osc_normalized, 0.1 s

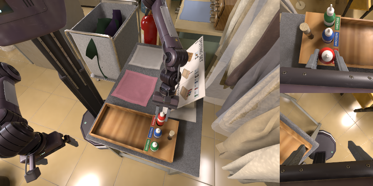R 420 -138 180, 0 0 -100, 0 -100 0, 110. L 497 298 124, 33 -37 -87, -75 -66 0, 36. Base. Camera 671 108 701, -50 25 -83, 52 85 -6

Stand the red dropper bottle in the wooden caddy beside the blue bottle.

[0.000, 0.000, 0.000, 0.000, 0.000, 0.000, -1.00, -0.001, -0.006, -0.032, 0.000, 0.000, 0.000, 0.43, 0.000, 0.000, 0.000]
